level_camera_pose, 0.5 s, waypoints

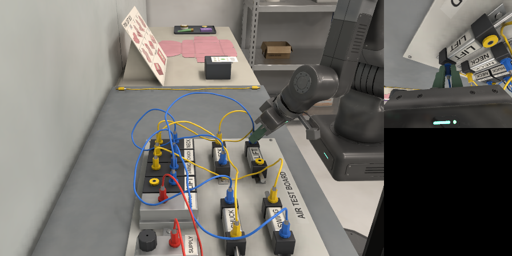R 169 457 817, -42 82 39, -68 0 -74, 12. Base. Camera 524, 0 47 88, 100 0 0
R542614454458582539432500426012 B500500500

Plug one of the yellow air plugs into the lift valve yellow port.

R543614454458582539432500426027
